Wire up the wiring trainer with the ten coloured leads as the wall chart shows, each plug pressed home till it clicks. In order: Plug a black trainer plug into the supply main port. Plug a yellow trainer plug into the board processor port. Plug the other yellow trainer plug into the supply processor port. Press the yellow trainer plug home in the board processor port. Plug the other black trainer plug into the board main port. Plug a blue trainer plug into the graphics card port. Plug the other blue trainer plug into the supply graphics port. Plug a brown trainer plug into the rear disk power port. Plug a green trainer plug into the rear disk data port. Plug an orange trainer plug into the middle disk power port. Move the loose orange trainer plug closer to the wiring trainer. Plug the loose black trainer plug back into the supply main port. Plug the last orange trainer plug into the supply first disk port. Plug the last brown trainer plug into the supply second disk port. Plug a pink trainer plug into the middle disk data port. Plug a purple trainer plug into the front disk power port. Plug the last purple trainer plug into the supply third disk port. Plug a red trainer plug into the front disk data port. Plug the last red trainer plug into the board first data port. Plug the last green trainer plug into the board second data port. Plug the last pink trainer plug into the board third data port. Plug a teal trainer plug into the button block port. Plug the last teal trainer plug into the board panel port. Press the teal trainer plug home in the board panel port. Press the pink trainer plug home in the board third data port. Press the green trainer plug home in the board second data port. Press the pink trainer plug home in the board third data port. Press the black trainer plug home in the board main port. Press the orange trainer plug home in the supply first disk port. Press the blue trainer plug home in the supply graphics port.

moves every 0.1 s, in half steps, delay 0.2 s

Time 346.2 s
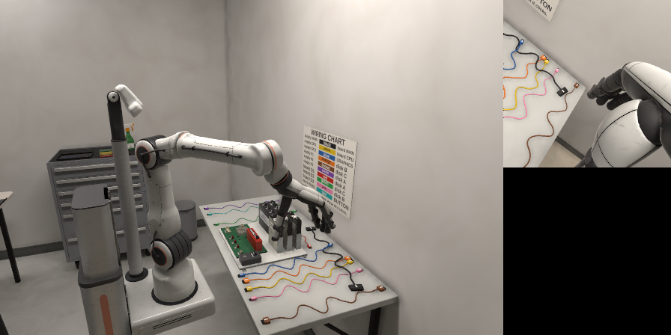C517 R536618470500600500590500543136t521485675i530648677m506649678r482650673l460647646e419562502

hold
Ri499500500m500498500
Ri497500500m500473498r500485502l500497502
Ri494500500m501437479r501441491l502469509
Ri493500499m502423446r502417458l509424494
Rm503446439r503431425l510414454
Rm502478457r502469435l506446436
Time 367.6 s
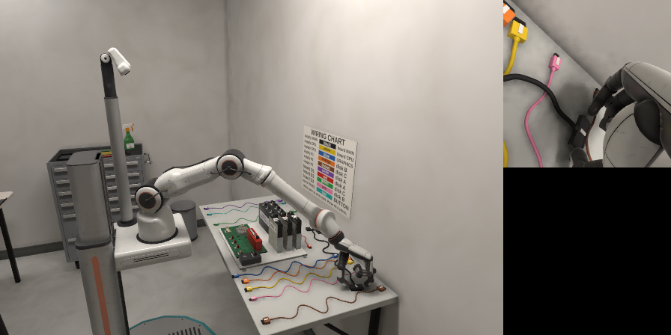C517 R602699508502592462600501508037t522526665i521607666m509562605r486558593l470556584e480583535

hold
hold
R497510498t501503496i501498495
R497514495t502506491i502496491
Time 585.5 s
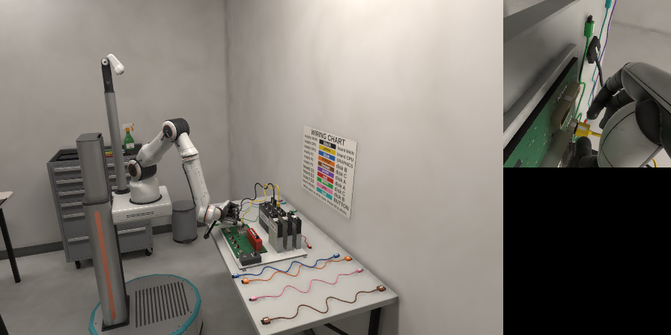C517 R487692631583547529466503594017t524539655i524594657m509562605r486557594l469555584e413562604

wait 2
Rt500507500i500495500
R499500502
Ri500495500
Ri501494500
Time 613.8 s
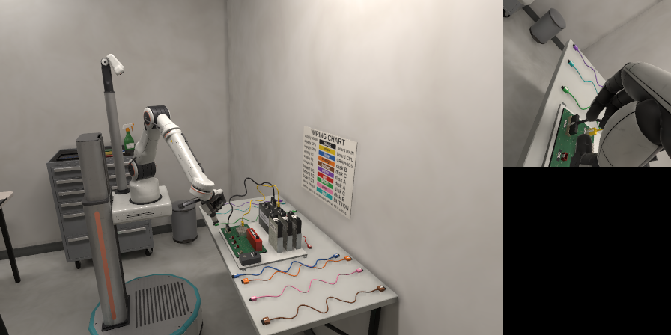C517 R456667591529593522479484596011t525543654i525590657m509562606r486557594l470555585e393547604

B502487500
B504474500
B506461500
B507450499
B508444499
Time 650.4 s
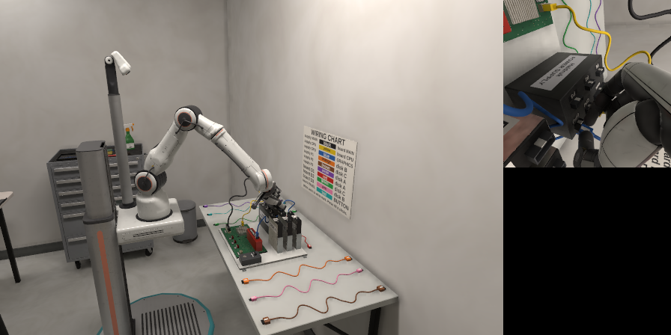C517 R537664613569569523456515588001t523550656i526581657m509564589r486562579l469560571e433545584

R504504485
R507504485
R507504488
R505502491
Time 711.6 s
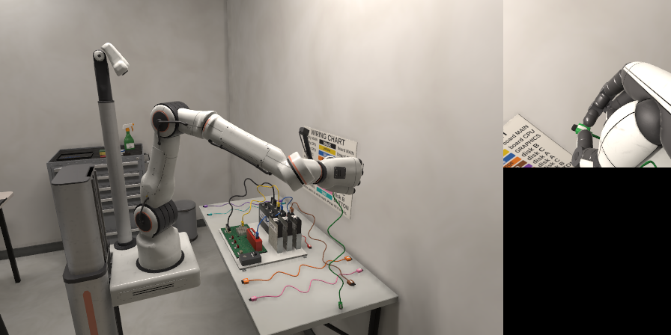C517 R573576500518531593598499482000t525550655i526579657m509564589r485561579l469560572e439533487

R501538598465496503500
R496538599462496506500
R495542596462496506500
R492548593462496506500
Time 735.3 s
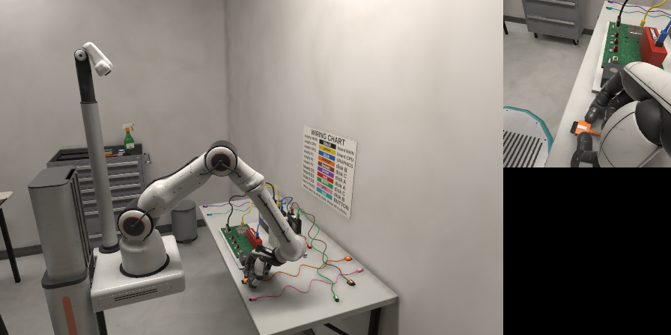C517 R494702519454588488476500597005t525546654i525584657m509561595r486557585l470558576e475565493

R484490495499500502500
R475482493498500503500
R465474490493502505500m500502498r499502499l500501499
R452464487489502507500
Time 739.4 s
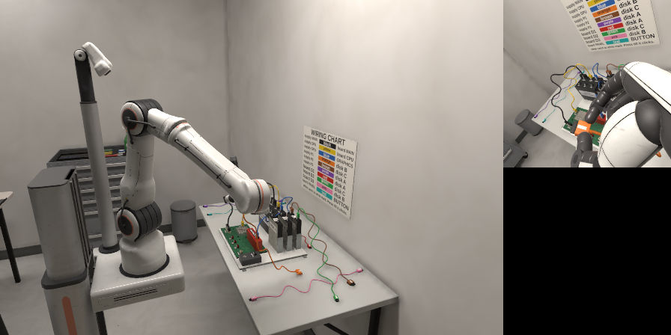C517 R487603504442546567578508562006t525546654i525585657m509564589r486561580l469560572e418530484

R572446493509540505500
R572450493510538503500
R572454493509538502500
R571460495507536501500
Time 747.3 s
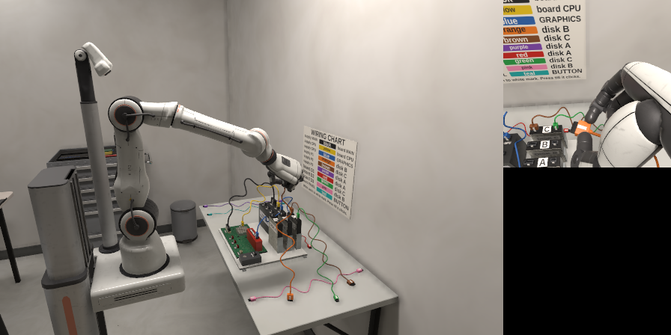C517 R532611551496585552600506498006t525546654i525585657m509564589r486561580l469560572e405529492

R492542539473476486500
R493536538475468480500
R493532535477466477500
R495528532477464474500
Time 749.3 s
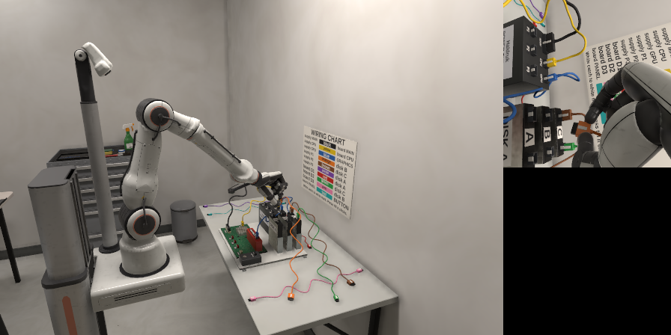C517 R534642583563577500525480595006t523547654i525585657m509564589r486561580l469560572e422532504

R502530520488464473500
R503528518488464473500
R503526515491468475500
R504522511493474479500
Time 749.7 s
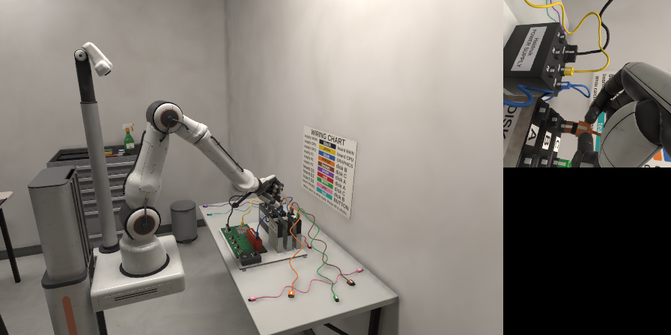C517 R534647588576565509499488599006t523547654i525585657m509564589r486561580l469560572e429534508

R505518507497482485500
R505512504497486490500
R502508501499492494500
R501502498500496497500
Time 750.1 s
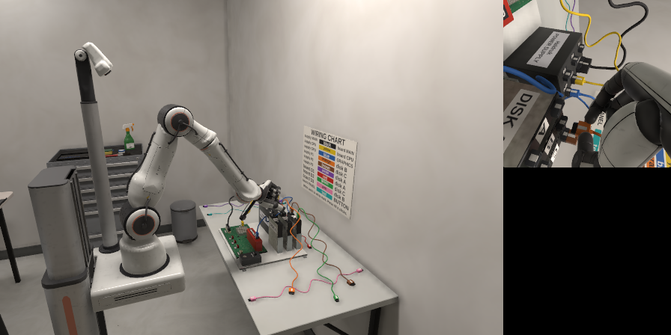C517 R536652592583552522475497597006t523547654i525585657m509564589r486561580l469560572e437538511

hold
R501498498
hold
hold
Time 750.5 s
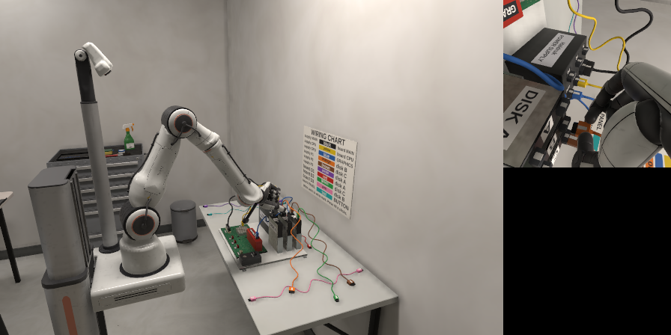C517 R536653593583549527470499595006t523547654i525585657m509564589r486561580l469560572e439539512

R497498498t503516493
hold
hold
R498500499506500499500
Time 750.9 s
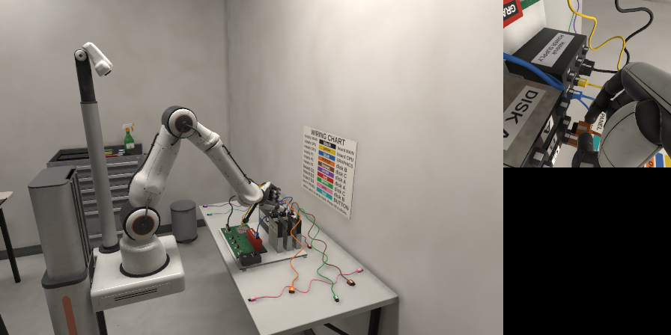C517 R537653593583549526470499595006t524547654i525585657m509564589r486561580l469560572e439539512

R500502497508500499500
R498504496510498500500
R497502498508498499500
R498502499
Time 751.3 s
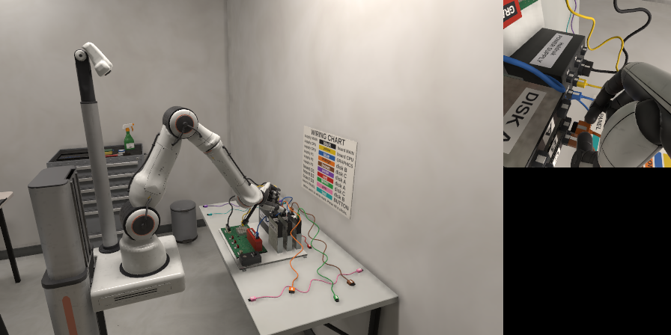C517 R536654593583548528470496595006t525546654i525585657m509564589r486561580l469560572e440539512

R498504499
R498504499
R498504499
R498504499
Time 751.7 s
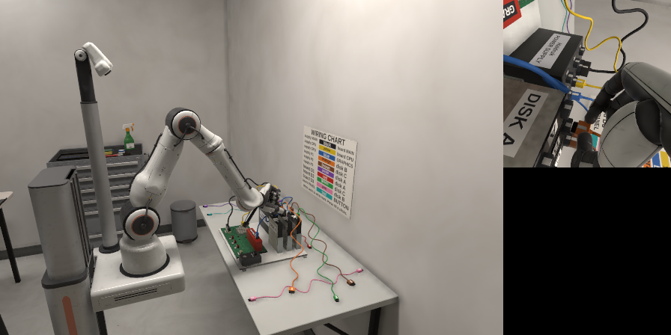C517 R536655593583547530469493595006t525546654i525585657m509564589r486561580l469560572e442540513

hold
hold
R497506498497500498500t503519491i504481489
R497506498497500495500t503520490i504480488
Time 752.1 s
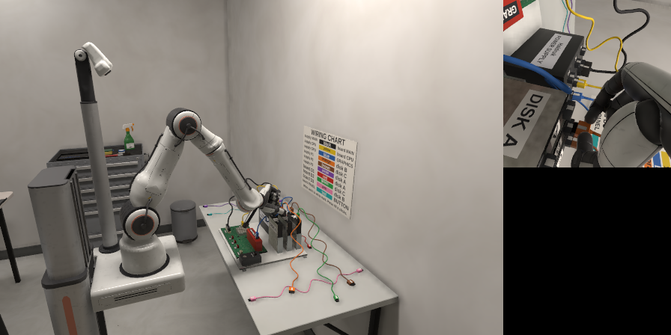C517 R536655594583547530469493595006t524547654i525585657m509564589r486561580l469560572e442540513

R497508498t503522490i504478488
R500508497498500499500
R498510496
hold
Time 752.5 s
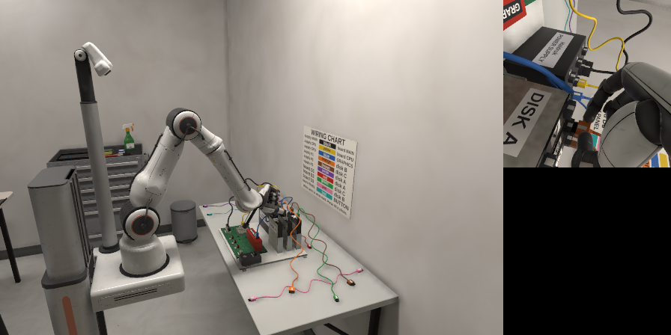C517 R536655594584545530469495595005t523548654i534583657m509564589r486561580l469560572e442541513

Rt508519491i489480487
Rt509519491i489479486
hold
Rt511520490
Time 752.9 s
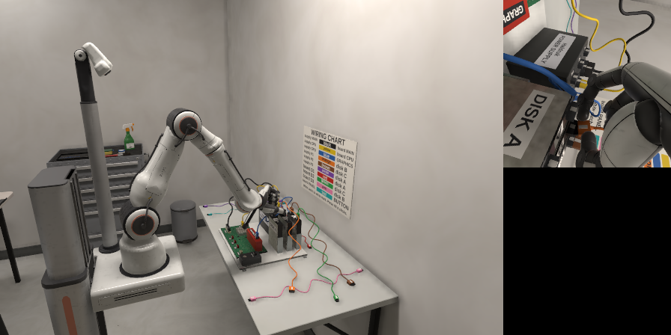C517 R536657593584545529470495595003t520550654i536583658m509564589r486561580l469560572e442541513

R500498500501500498500t510519490i500480488
R497502498511502499500t508517491i501484490r499501499
R497506495520502498500t506521489i503483491
R498508493517502498500t504523488i504482490r500500499
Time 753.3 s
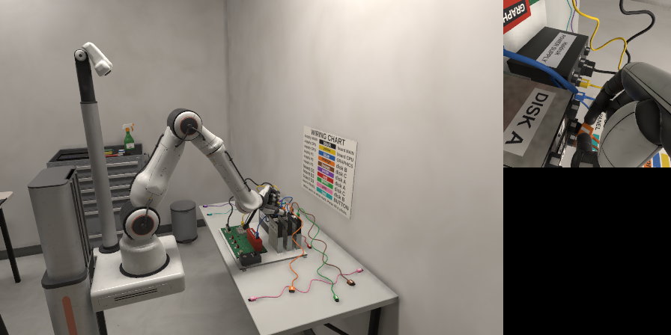C517 R536656593585544530469494595006t526546656i525583657m509564589r486561580l469560572e443541513

R498512496509500502500t504524487i504481489
R498514496503500502500
R498518496502500501500
hold
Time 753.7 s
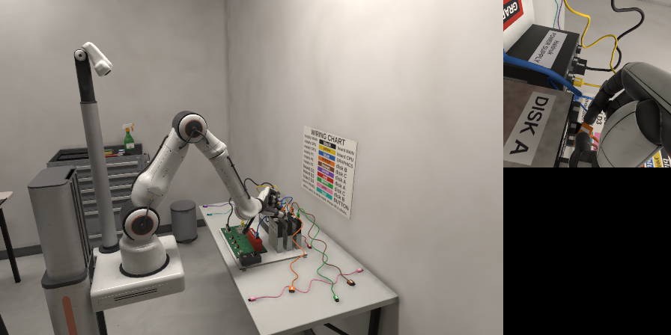C517 R536657593585541534470484594006t527546656i526583657m509564589r486561579l469560572e447543514

R497516498t501523488i504479488
R496510499494500501500
R497506500493500499500
R497502500
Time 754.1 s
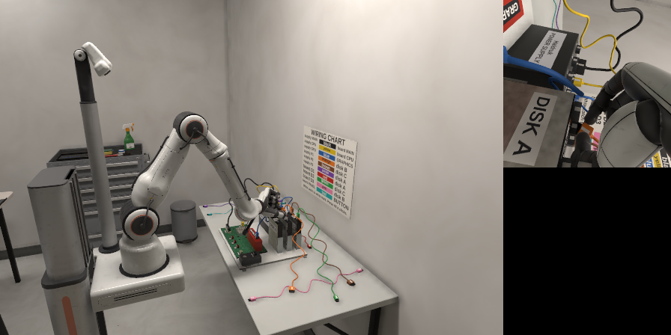C517 R536657593585540534470483594006t526546656i525583657m509564589r486561579l469560572e448544515

hold
R498504499498500499500
hold
hold
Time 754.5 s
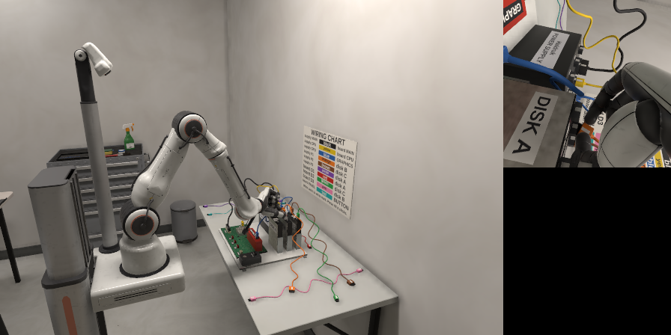C517 R536657593585541533470486594006t526546656i525583657m509564589r486561579l469560572e446543514

R498502499
R497500498498500499500
R496500499495500493500
R496502499492498491500
R493502499490498490500
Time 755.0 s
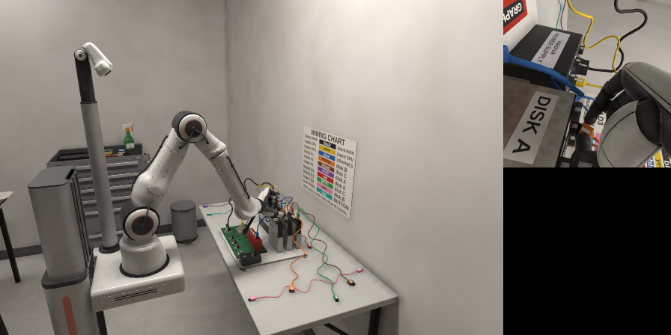C517 R536657593585540533470486594006t526546656i525583657m509564589r486561579l469560572e446543514

R493502499487498490500
R493504499486498489500
R493504499489498488500
R492504497489498488500
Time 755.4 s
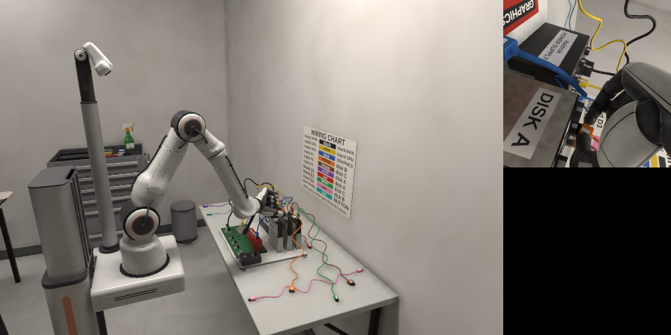C517 R536657593588536531468495595006t526546656i525583657m509564589r486561579l469560572e445543515

R492506497487498490500
R494506498491500493500
R494504498494500495500
R497504498
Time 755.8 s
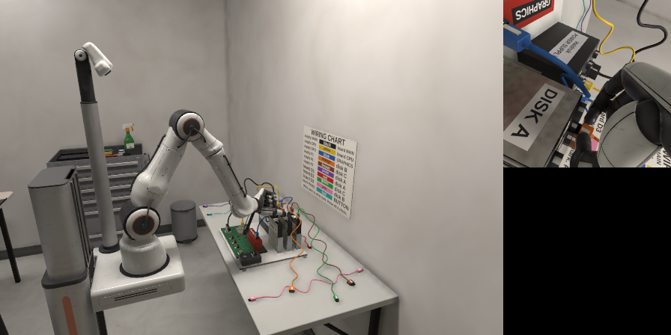C517 R535657593591530530467506594006t526546656i525583657m509564589r486561579l469560572e444542516

R498504496498500499500
hold
hold
hold
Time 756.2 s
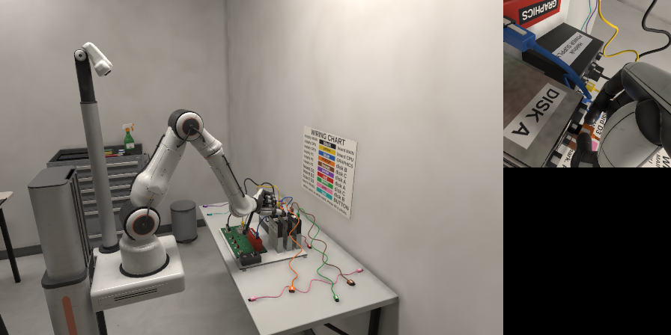C517 R535657593591529529467510594006t525546656i525583657m509564589r486561579l469560572e443542516

hold
R501500498499498504500
R501500498498498509500
R501500498498498512500
R500500497498498512500
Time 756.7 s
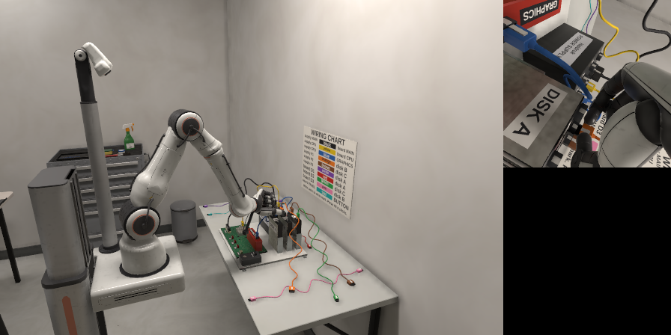C517 R535657593591530529467510594006t525546656i526583657m509564589r486561579l469560572e443542516

R500500497500498510500
R500502497499500507500
R500504497501500506500
R500506497
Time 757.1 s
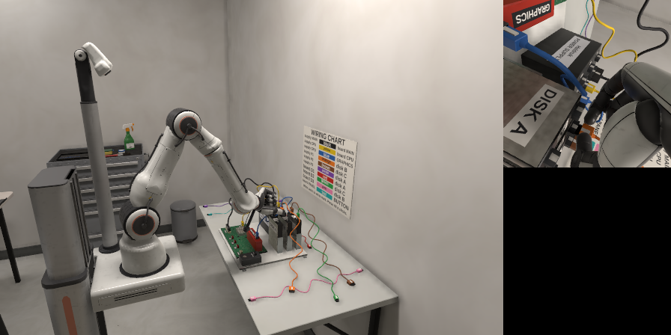C517 R535657593588536530465509593006t525546656i526583657m509564589r486561579l469560572e442541514

R500510497502500501500
R500512497502500501500
hold
R500512497502500501500t505523488
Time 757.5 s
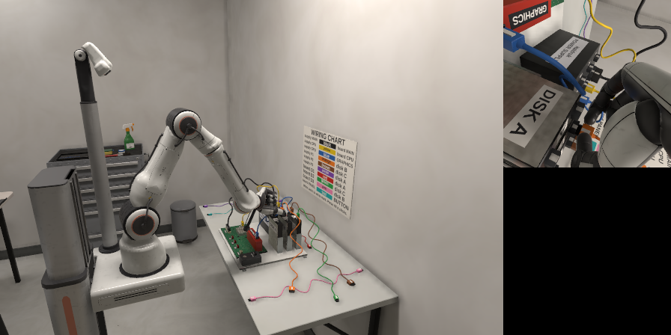C517 R535657593587538530464507593006t524546656i525583657m509564589r486561579l469560572e442541514

hold
hold
hold
R500514497499500504500
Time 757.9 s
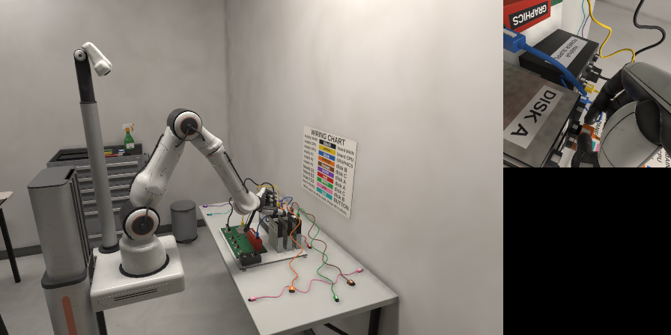C517 R535657593587538531464506593006t524546656i525583657m509564589r486561579l469560572e443541514

R500516497498500506500
R500520497499500504500
R501518498500500503500
R500518497
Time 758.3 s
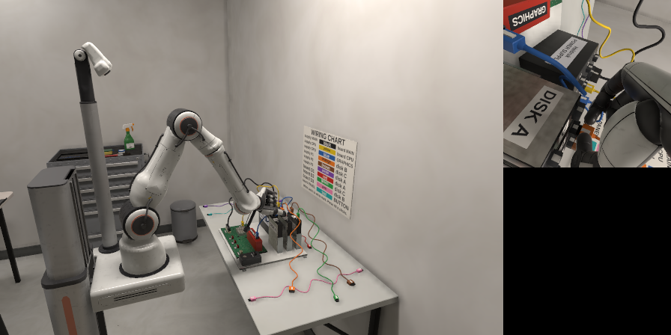C517 R535658593587539531464505593006t524546655i525583657m509564589r486561579l469560572e443541514

hold
R500514497
hold
hold
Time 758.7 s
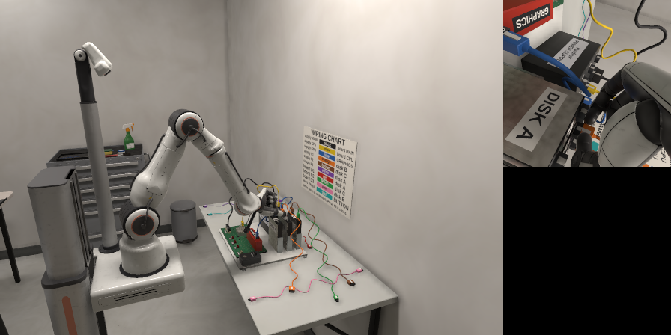C517 R535659593586540531464505593007t524546655i525583657m509564589r486561579l469560572e444542514

hold
R498508499
R498504499497500500500t506523489
R498504499497500500500
hold
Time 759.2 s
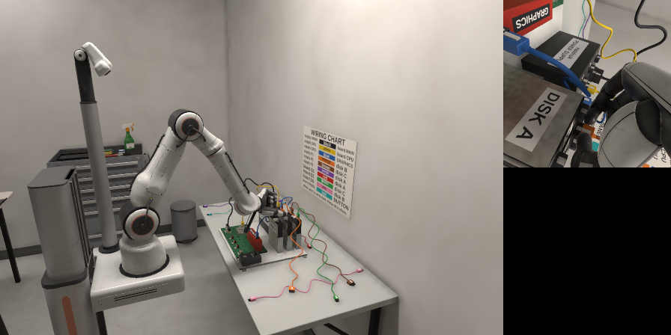C517 R535659593586540531464505593007t525546655i525583657m509564589r486561579l469560572e444542514

hold
R498502499t503512495i502489495
R497500498t499500500i500499500
Rt500499500i500501500
Rt500498500i500502500
R495496496499500502500t501497500i500503500
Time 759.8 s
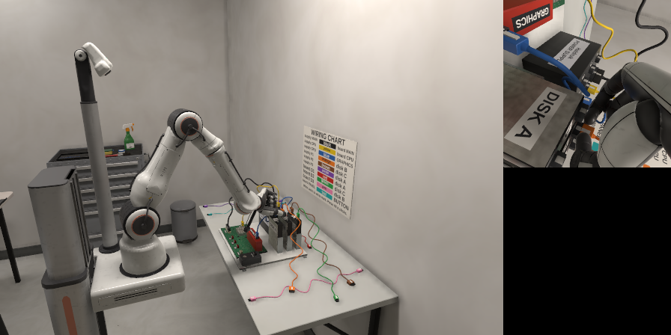C517 R535659593586540531464506593007t525545656i526583657m509564589r486561579l469560572e443541514

R494490495498500506500t500495499i499508499m500499505r500499502l500499502
R487482494498500509500t499496499i499508499m500498510r500497509l501497508
R481476492498502509500t499499499m500497511r500498506l501498505
R476474491495500509500m500500509r500496506l501498508
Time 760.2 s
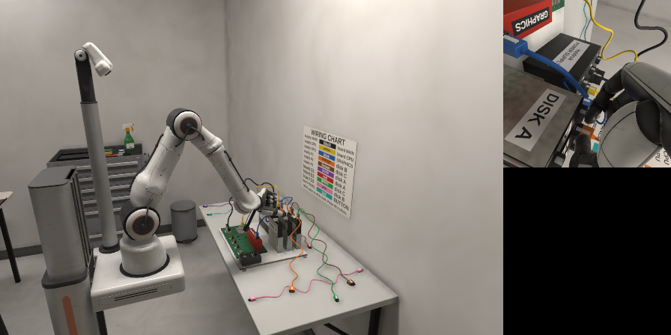C517 R534659593585542530464506593012t526542656i525587657m509563590r486561579l469559572e442540513

R477476490495500509500m500501506r500497505l501499506
R486486492m500501504
R495494496i500499500r500500503
Rr500501502l500500501
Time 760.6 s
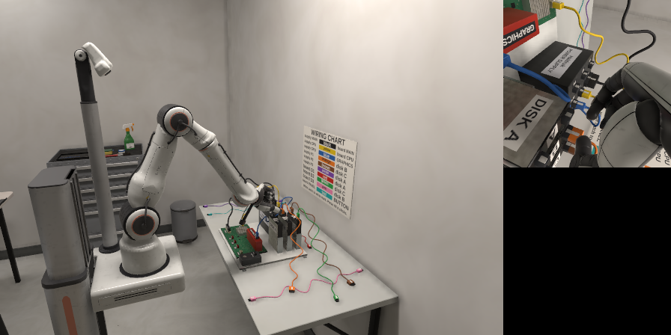C517 R530655592583548529464507593015t525541655i525593657m509561602r486557588l469556580e435537510

Rm500500501r500501502
R497498498t500499500i500501500r500501502
R491488493503498500500
R484476485507496501500
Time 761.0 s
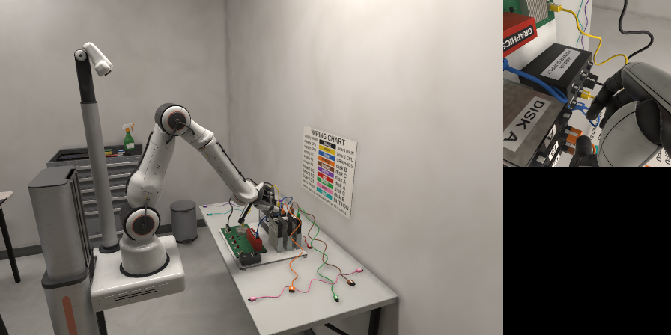C517 R529654591582549529464506593015t525541655i525592657m509562605r486556592l469556584e434536509

R474466474513488506500
R469466468517482511500
R473470460518476516500
R478478457517470521500
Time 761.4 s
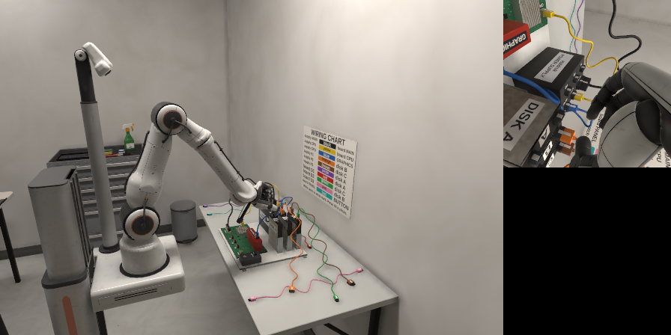C517 R526649589580549535460501592016t525540655i525593657m509562605r486557593l469556584e431534506

R491486450511466524500
R502492443504464527500
R511496437497464526500
R517498434489462524500
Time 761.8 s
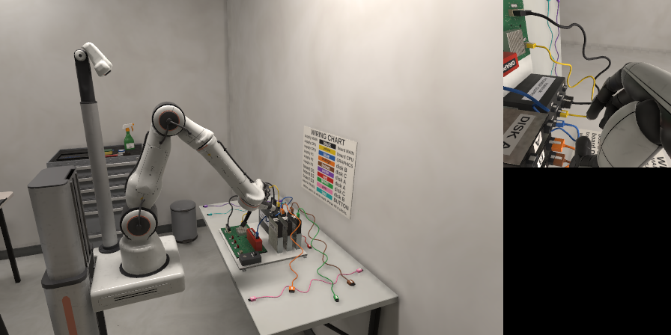C517 R520644580563554556443484580016t525540655i525593657m509562605r486557593l469556584e434535500

R521502432481462521500
R524504432475464516500
R525506433470468512500
R527508434467470509500
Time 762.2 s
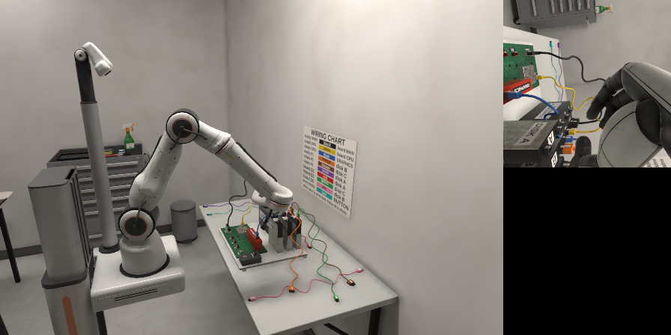C517 R521644569539565565428478565016t525540655i525593657m509562605r486557593l469556584e447540497

R528512433464470510500
R529514434460472509500
R529516434458476508500
R529520434455478505500
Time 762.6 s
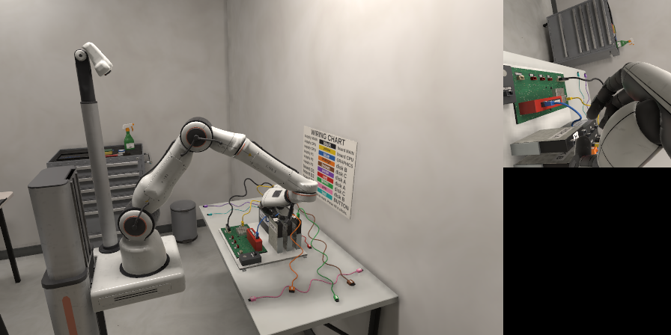C517 R526647552515583554414484548016t525540655i525593657m509562605r486557593l469556584e458547496

R529524438455480505500
R530530440455482505500
R529536438453484504500
R527542440453486504500
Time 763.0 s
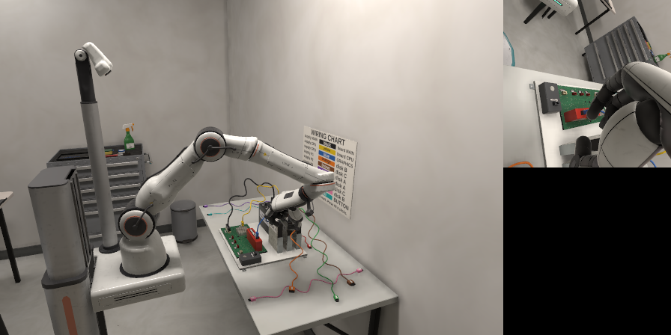C517 R533652536503596528407493536016t525540655i525593657m509562605r486557593l469556584e467556499

R528550443452486505500
R527558447454486507500
R525568453457486506500
R521578458458488505500
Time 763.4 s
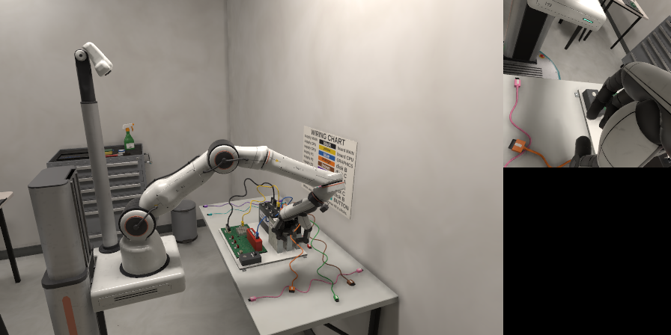C517 R539662521497600495404499527016t525540655i525593657m509562605r486557593l469556584e477569504

R515582468463488504500
R512582479469490504500
R507570488478492503500
R502552494486494502500
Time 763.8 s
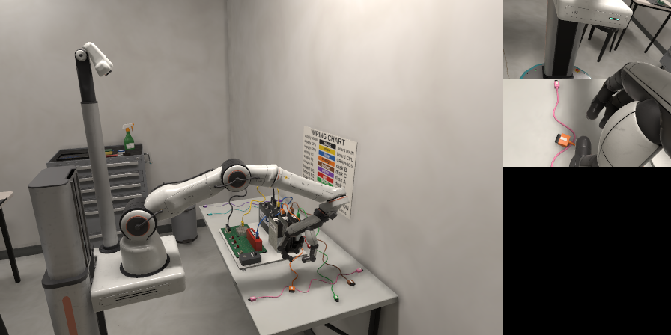C517 R544677511493594466402500519016t525540655i525593657m509562605r486557593l469556584e485587509

R500536497493494499500
R500524500496496499500
R500514500
R500510500
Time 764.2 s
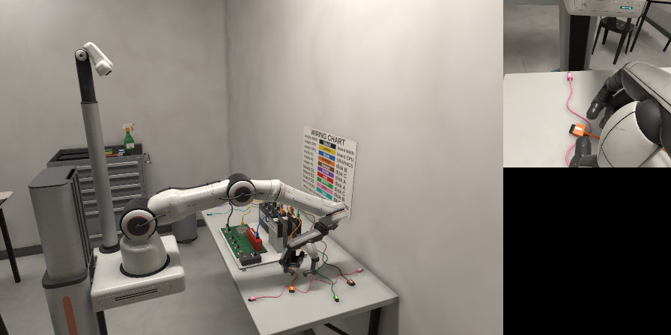C517 R544688508492589455401499515016t525540655i525593657m509562605r486557593l469556584e488601513

hold
hold
hold
R483504492t500501500i500499500
